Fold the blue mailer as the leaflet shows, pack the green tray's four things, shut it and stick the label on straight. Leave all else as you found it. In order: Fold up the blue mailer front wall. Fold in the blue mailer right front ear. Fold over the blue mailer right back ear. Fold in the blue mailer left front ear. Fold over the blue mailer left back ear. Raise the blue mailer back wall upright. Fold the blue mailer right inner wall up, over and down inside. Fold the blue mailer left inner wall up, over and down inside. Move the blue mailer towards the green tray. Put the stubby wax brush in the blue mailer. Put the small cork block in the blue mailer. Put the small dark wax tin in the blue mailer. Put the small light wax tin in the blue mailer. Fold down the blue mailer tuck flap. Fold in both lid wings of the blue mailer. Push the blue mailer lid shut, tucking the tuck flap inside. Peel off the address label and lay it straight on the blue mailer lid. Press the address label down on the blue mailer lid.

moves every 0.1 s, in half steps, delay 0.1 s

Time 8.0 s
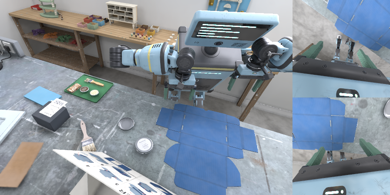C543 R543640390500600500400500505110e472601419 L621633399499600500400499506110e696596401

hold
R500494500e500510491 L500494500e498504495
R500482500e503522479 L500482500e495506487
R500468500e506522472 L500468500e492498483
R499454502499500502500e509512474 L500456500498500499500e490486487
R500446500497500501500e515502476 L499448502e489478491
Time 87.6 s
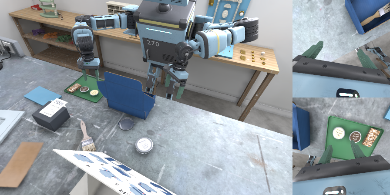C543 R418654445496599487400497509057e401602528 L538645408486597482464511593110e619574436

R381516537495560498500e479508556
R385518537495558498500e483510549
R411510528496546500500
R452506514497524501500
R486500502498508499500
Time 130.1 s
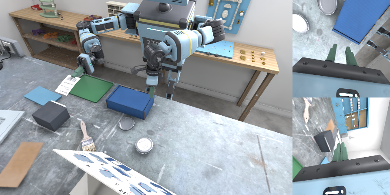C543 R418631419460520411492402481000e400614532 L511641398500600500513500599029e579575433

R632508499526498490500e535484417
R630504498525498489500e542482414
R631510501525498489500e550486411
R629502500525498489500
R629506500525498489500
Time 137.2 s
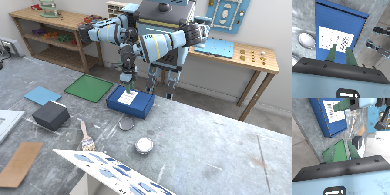C543 R467638453470561427477421443040e409611513 L484652421500600499536501593035e558579438

L583468475500482500500
L591470472501482498509e583466484
L592472475501482498500e585468490
L589472476500482500509e586470494
L586472474500482500500
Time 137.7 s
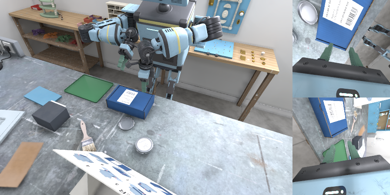C543 R467638452470561427477421443040e409611513 L505644415500600499521501598058e576573434

L567482482503486499500
L535490489
L510496498500498500500
L500500500
hold
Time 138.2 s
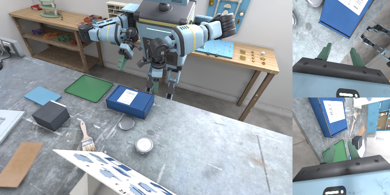C543 R467638452470561427477421443040e409611513 L517640411499600500513500599060e589569434

hold
hold
hold
hold
L500500500
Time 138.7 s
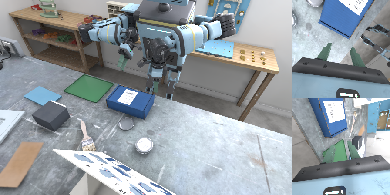C543 R467638452470561427477421443040e409611513 L517641411500600500513500599060e589569434

hold
hold
hold
hold
hold
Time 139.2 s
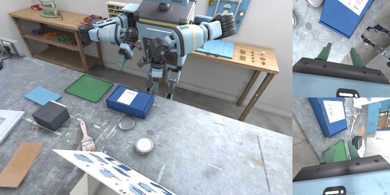C543 R467638452470561427477421443040e409611513 L517641411500600500513500599060e589569434

done
